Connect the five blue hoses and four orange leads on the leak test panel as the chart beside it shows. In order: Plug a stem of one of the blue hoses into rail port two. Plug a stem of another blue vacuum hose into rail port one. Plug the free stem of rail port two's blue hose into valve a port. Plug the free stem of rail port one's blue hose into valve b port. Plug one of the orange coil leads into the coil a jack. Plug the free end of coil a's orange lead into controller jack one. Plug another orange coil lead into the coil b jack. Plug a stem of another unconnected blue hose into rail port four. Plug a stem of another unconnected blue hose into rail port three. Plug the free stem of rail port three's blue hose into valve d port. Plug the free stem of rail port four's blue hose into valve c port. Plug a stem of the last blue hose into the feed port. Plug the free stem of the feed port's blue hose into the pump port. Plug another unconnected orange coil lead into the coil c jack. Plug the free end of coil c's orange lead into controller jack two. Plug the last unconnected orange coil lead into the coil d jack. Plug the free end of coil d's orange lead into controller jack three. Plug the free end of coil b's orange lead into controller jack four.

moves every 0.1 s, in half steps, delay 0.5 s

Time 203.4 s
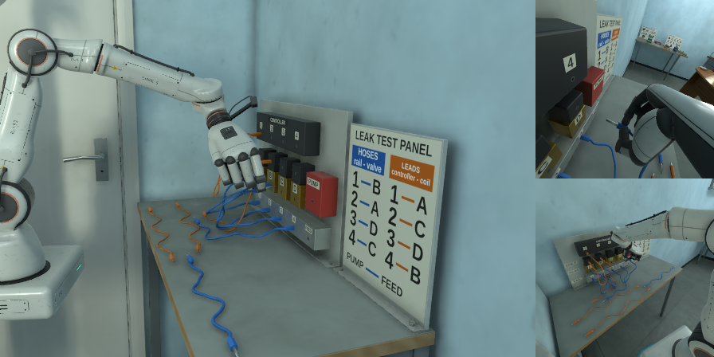C512 R496569532532594509531499405000t525553655i528578657m509562596r486559586l469557578e367487521

Ri502482489m500500498r500501498l501501498
Rt502515492i503486492m500501496r500501497l501501497
R499498498t502514493i502488493r500501497
Rm500501497r499501497l500501498
hold
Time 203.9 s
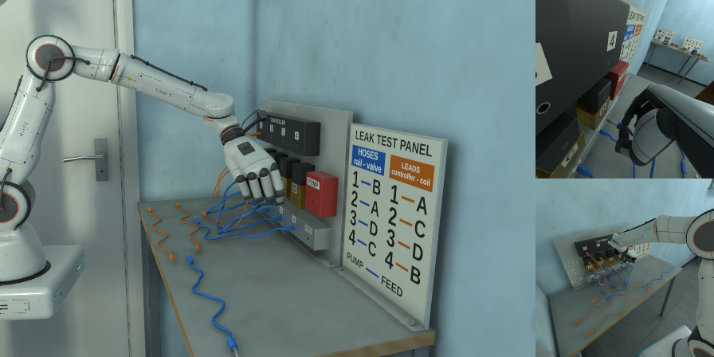C512 R506579538532594514540500408000t525553655i527578657m509563595r486559584l469557576e375490524

hold
hold
hold
hold
R505498501500502500500
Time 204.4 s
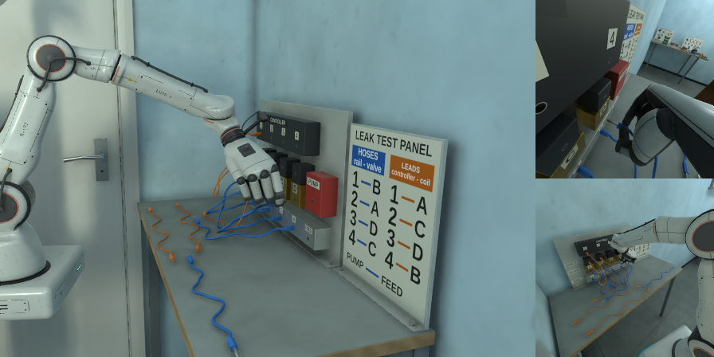C512 R506579537532594514540500408000t525553655i526579657m509564590r486560580l469559573e375490523

R512496505499504498500
R512496505
R508498502500502500500
R507498501
R505498501
R504498500
hold
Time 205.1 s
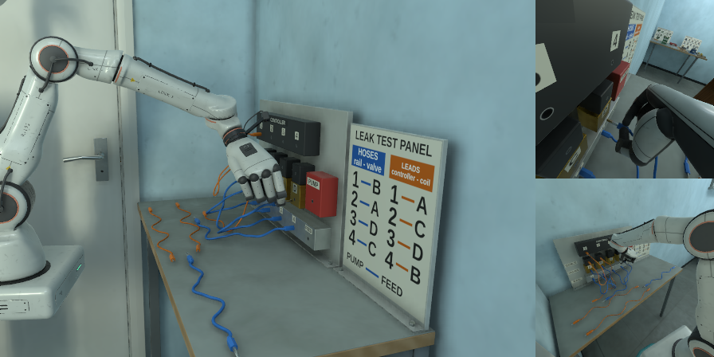C512 R508579538533594513538500408000t525553655i526579657m509564589r485561580l469559573e377491525

hold
hold
hold
hold
R496500498
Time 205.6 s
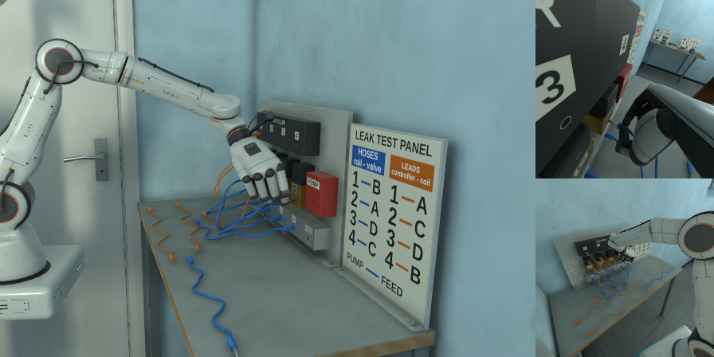C512 R510578539533594513538500407000t524553655i526579657m509564589r485561580l469559573e379492525

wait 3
R499498498
R500494500500502500500
R504492502500504500500
R504492502501504497500t503515492i503486492
R505494501501502495500t503513493i503487493r500501499
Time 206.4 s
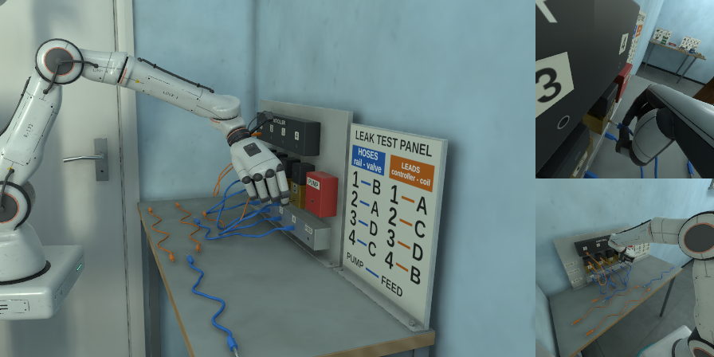C512 R510579539533593513538500407000t524553655i526579657m509564589r485561580l469559573e378492525

R507494501503500494500
R508494502503500494500t504516491i503485491
R511492503t505519490i503482489
R512492505501498495500t505522488i502479486
R512492505503498494500t506524486i504477484
R511494503503500494500t507526484i506475483
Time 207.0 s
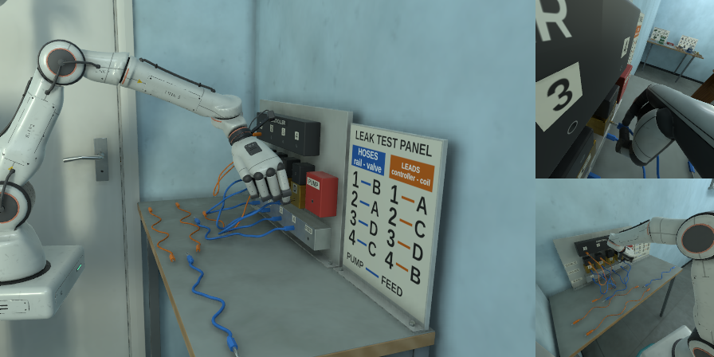C512 R511578539535593513536499407000t524553655i527579657m509564589r485561579l469559573e379492525

R513492506503500494500t507528483i506474482
R515492505503500494500
R514490504502500492500
R514490504502500492500
R517490506t506527483
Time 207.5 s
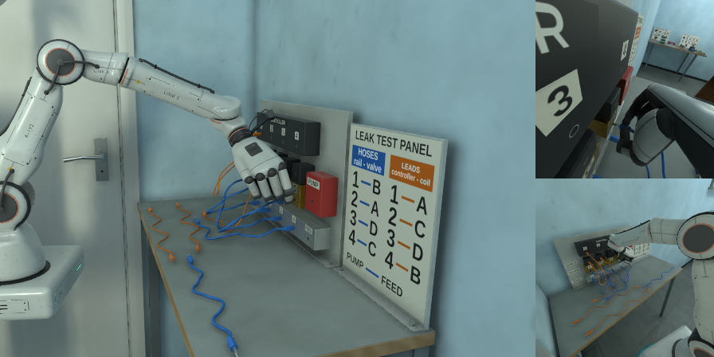C512 R513577540539591515536500407000t523554655i526579657m509564589r485561579l469559572e379492525

R519490505
R499500498500500500500
hold
hold
hold
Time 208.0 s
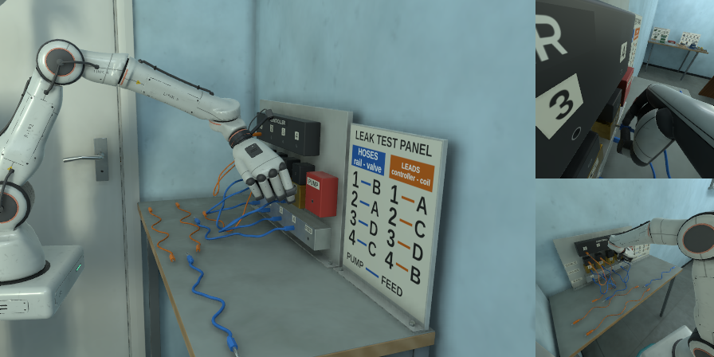C512 R514577541543589516535500406000t521554655i526579657m509564589r485561579l469559572e379492526

hold
hold
R497498499
R496498500t506521489i505479487
Rt502507497i502492496
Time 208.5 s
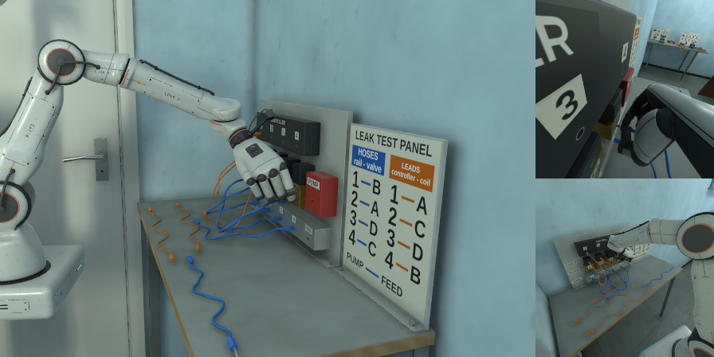C512 R515577541543589515535500406000t520554654i526579658m509564589r485561579l469559572e379492526

Rt500499500i500501500
Rt500498500
Rt500498500i500502500
Rt500497500i500502500
Rt500494500i499507500m500499502r500499502l500499502
Rt502494500i499507499m500499508l500500504
Rt503497500m500497511r500497508l500499505
